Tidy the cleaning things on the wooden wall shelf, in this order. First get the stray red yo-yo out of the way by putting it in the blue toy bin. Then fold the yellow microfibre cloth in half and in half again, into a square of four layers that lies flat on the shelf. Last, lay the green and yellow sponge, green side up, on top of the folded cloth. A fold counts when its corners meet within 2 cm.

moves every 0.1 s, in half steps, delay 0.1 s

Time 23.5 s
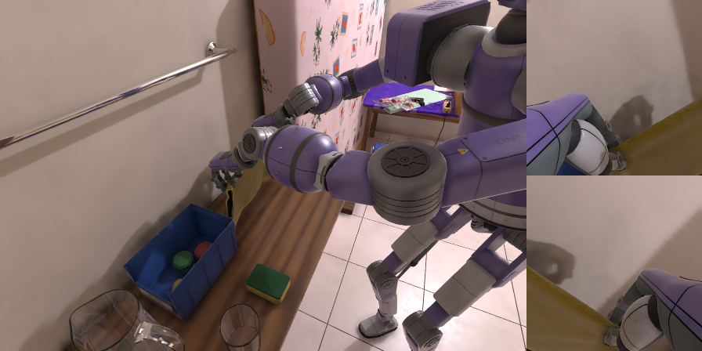C536 R493611444484598509412482545000t515536624i522550626m503549625r488547622e575576483 L469611398489598517588517455000t515465624i521450626m504452624r488453622e547561324

hold
hold
hold
hold
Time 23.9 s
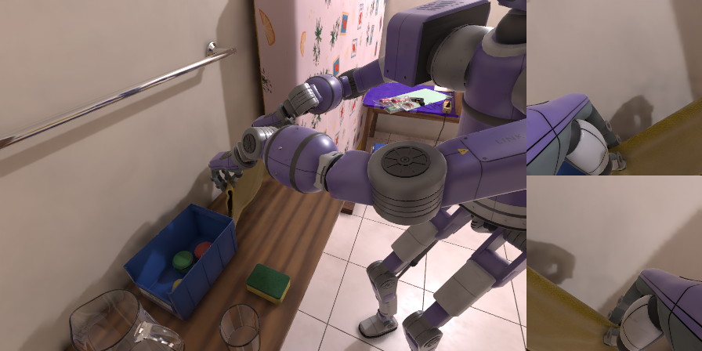C536 R493611444484598509412482545000t515536624i522550626m503549625r488547622e575576483 L469611398489598517588517455000t515465624i521450626m504452624r488453622e547561324

hold
R518518489500500503500 L517518491
R538536480502500504500 L535536480
R550546473502500504500 L547546473499500499500
R553550473502500504500 L553550473
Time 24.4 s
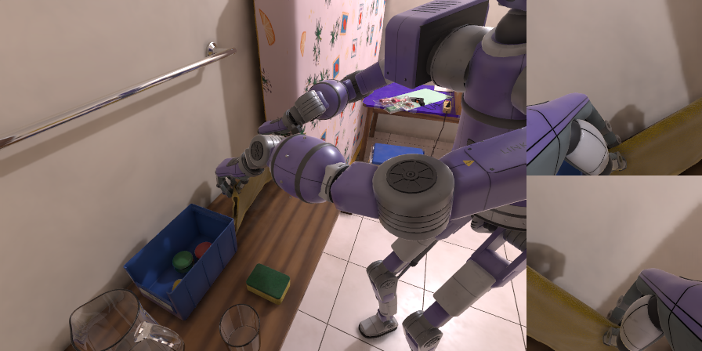C536 R498616441482598509413480545000t515536624i522550626m503549625r488547622e578579482 L474616395489598517588518455000t515465624i521450626m504452624r488453622e548564320

R557554471502500504500 L556554473500500497500
R558552470503500506500e538526489 L556552473500500497500
R557550471 L556548473
R557550471502500504500 L557550471498500496500
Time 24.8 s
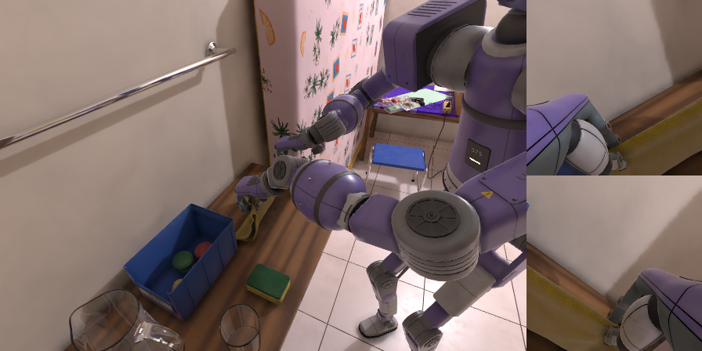C536 R510628435479597511413476544000t514537624i522550626m503549625r488547622e586585480 L486628389490598516588516456000t515465624i521450626m504452624r488453622e553571309

R560552471502500504500 L557550471
R557550471502500504500 L556548473
R556550473502500504500 L556550473
R554548474502500504500 L553546473500500497500
